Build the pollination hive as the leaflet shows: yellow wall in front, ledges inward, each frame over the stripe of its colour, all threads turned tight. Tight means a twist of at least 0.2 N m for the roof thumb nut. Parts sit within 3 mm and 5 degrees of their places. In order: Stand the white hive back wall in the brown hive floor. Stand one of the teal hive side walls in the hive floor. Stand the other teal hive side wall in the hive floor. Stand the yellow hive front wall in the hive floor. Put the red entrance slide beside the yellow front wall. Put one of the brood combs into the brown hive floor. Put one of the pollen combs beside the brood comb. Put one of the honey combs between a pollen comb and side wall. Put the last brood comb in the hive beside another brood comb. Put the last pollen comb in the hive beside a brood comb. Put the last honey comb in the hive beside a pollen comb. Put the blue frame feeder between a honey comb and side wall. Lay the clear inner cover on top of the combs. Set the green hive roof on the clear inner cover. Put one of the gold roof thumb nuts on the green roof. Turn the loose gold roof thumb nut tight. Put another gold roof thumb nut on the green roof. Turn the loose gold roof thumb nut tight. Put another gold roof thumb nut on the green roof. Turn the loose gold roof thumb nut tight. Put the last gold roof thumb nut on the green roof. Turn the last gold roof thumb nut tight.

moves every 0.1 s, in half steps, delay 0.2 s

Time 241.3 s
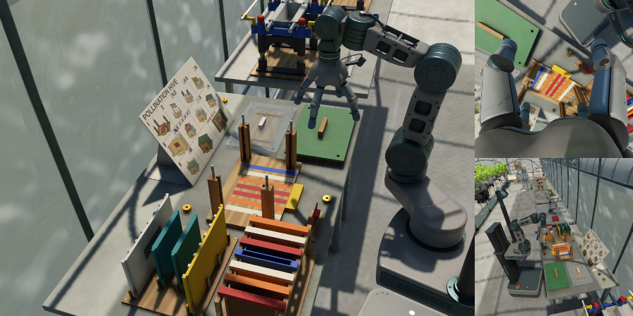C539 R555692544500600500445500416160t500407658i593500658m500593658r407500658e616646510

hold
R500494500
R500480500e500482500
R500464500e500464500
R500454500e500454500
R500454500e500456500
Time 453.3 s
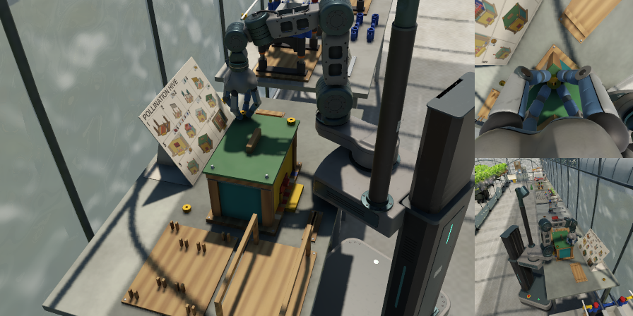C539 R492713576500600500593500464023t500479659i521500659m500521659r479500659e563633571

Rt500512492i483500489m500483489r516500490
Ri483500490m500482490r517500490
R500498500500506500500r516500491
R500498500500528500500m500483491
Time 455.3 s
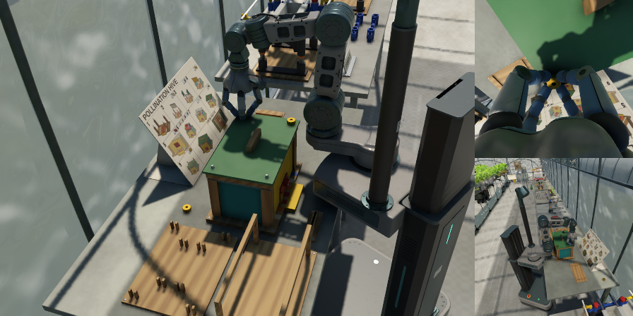C539 R492713576500600500403500523021t500480657i520500657m500520657r480500657e559633554

R502496499500620500500
R502496499500620500500
R500496500500620500500
R500496500500620500500
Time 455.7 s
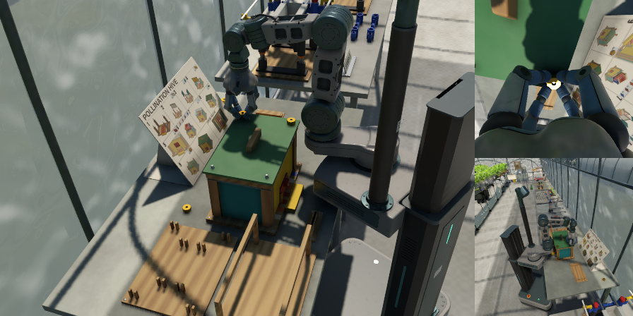C539 R492713576500600500456500590021t500480657i520500657m500520657r480500657e557633548

R502496499500620500500
R502496499500620500500
R500496500500620500500
R500496500500620500500
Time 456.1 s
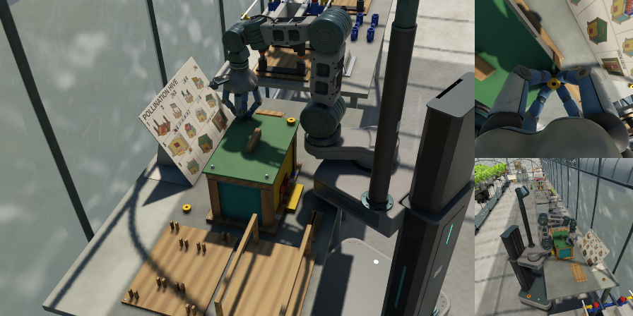C539 R492713576500600500541500591021t500480657i520500657m500520657r480500657e555633544

R500496500500620500500
R500496500500620500500
R500496500502616499500t500508496i487499493m500487493r512499494
R500496500502598499500t500503499i496500498m500495498r504500498
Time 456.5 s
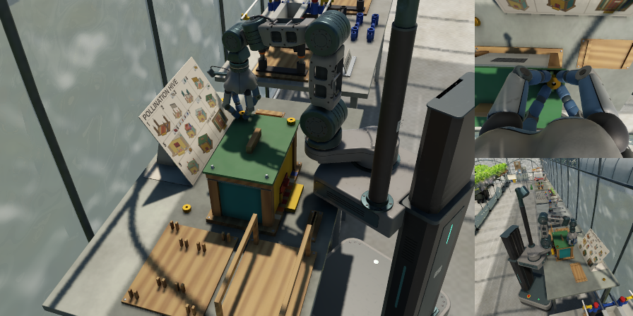C539 R492713576500600499597500526021t500480657i520500657m500520657r480500657e553633540

R500496500500570500500t500499500i501500500m500501500r499500500
R500496500500514500500t500497500i503500500m500503500r497500500
R502496499500460500500t500495500i504500500m500504500r495500500
R502498499500416500500
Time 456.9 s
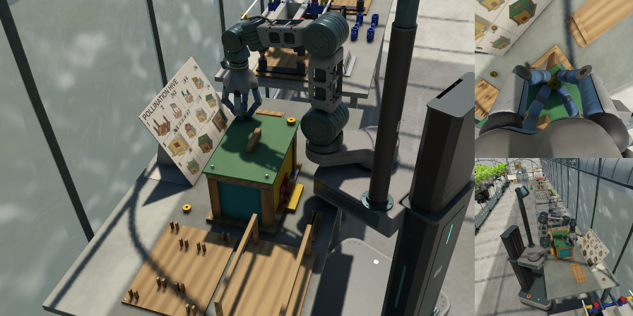C539 R492713576500600500598500479025t500478657i522500657m500522658r478500657e552633538

R500500500500392500500i503500500m500504500
R500502500500382500500
R500502500500378500500t500499500i502500500r499500500
R501500502500378500500
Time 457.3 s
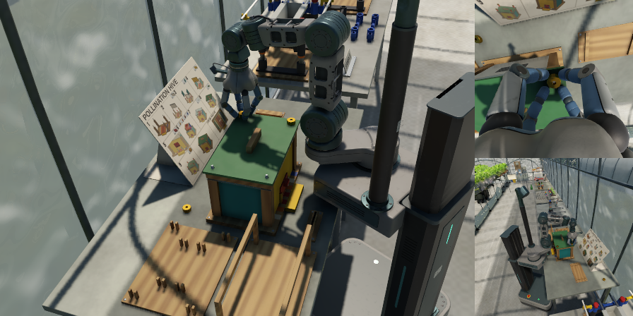C539 R492713576500600500587500548033t500474657i526500657m500526658r474500657e553633541

R501500502500380500500
R500500500500380500500t500499500
R500500500499380498500r499500500
R502500499499380498500
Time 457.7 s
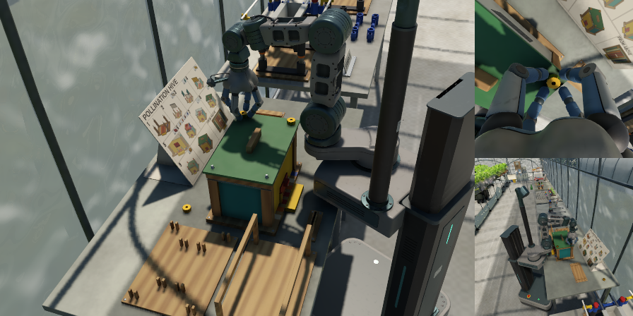C539 R492713576500600501517499598035t500473657i527500657m500527658r473500657e556633545

R500500500498380501500
R500500500498380501500
R500498500500380500500
R500500500500380500500
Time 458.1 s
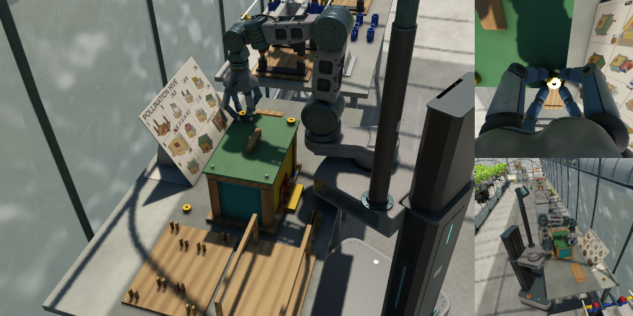C539 R492713576500600500435500576036t500472657i527500657m500527658r473500657e558633550

R500500500500380500500
R501500502500380500500
R500500500500380500500e506500519
R500500500500380500500
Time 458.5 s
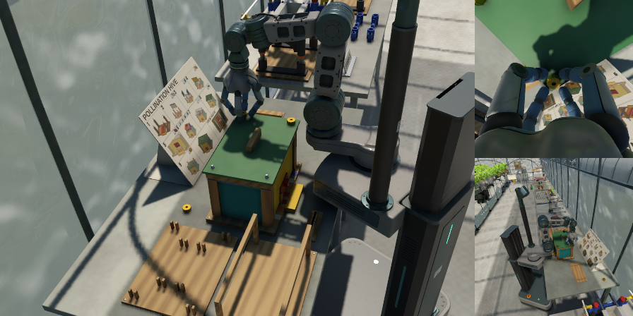C539 R492713576500600500400500498036t500472657i527500657m500527658r473500657e560633556

R500498500500380500500
R501498502500380500500
R501500502500380500500
R500500500500380500500
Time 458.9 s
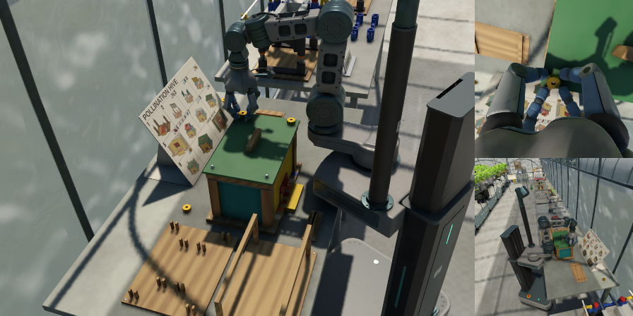C539 R493713576500600500438500421036t500472657i527500657m500527658r473500657e561633561

R500500500500380500500
R500500500500380500500
R500500500500378500500
R500500500500378500500
